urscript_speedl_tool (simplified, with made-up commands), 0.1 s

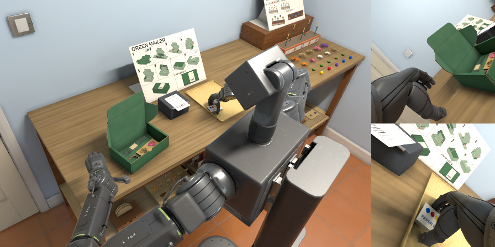R 198 955 1179, -1 100 1, -44 -1 90, 62, tips 12 2 104, 17 77 105, 3 77 105, -11 77 102, -24 78 91. L -267 847 680, -20 87 46, 35 50 -79, 53, tips 12 -6 104, 18 -73 105, 3 -72 105, -10 -72 103, -23 -74 92. Base. Camera 1770, 4 67 74, 100 -5 0

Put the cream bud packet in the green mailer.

right: speedl(in_tool([0.003, -0.004, -0.004, 0.00, 0.00, 0.00]), a=5)
right: rq_move(63)
right: set_thumb([0.000, 0.000, 0.000])
right: set_index([0.000, -0.016, 0.000])
right: set_middle([-0.001, -0.011, -0.001])
right: set_ring([0.000, -0.011, 0.000])
right: set_little([0.000, 0.000, 0.000])
left: speedl(in_tool([0.000, 0.000, 0.000, 0.00, 0.00, 0.00]), a=5)
left: rq_move(85)
left: set_thumb([0.000, 0.000, 0.000])
left: set_index([0.000, 0.000, 0.000])
left: set_middle([0.000, 0.000, 0.000])
left: set_ring([0.000, 0.000, 0.000])
left: set_little([0.000, 0.000, 0.000])
set_base([0.000, 0.000, 0.00])
